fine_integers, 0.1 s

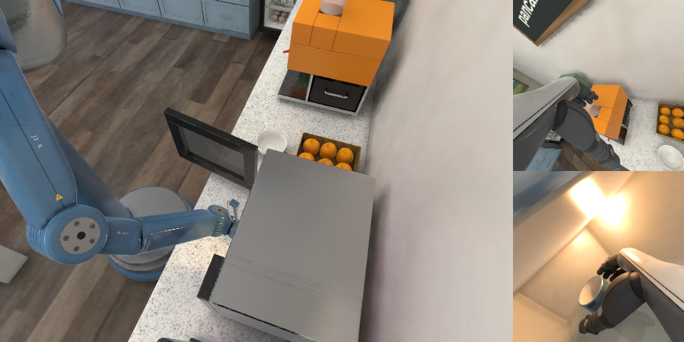R 557 -686 121, 96 -16 -23, -16 -99 0, 117, tips 21 -6 177, 29 132 179, 6 132 178, -18 133 173, -38 131 154. L 821 -151 766, 0 0 -100, -100 0 0, 136, tips 22 16 175, 30 -149 177, 6 -149 178, -18 -150 173, -40 -147 146. Camera 280 -897 1017, 26 48 -84, 89 -45 2
55662,-68553,12105,23822,-2002,18823,11715,2129,-608,17658,2939,13227,17862,592,13246,17830,-1791,13290,17289,-3834,13087,15354,82059,-15079,76579,-22218,22210,55,13630,2152,1554,17527,2990,-14856,17694,570,-14910,17789,-1772,-14985,17264,-3981,-14712,14580

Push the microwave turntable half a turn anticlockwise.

55158,-68483,12172,23830,-2029,18804,12028,2130,-626,17658,2935,13452,17856,569,13478,17825,-1787,13534,17280,-3973,13703,15160,82066,-15096,76584,-22214,22214,38,13630,2152,1554,17527,2990,-14856,17694,570,-14910,17789,-1772,-14985,17264,-3981,-14712,14580
